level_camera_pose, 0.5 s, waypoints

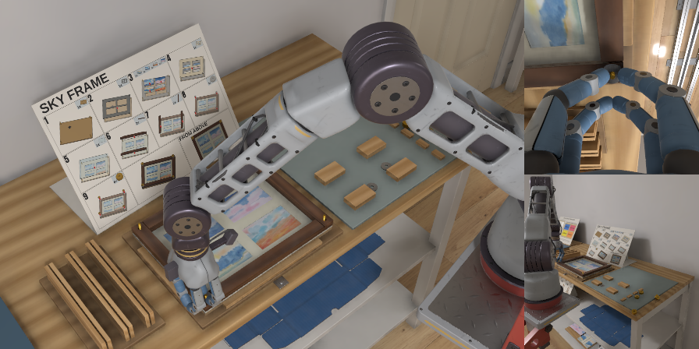R -117 1061 716, 0 100 0, 61 0 -79, 8, tips 19 -9 147, 18 15 147, -18 7 146, -18 -5 146. Base. Camera 1919, 0 72 70, 100 0 0
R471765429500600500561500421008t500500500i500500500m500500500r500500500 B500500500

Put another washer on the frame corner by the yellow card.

R471766429500600500561500421000t500504498i500492497m500496497r500504497
